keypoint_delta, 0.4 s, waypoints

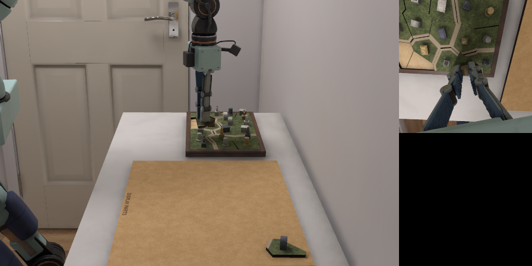R 12 460 1351, 0 100 -1, 33 -1 -94, 15. Base. Camera 553, 0 36 93, 100 -1 0

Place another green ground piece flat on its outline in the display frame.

R485502606504499497497500505 B500500500
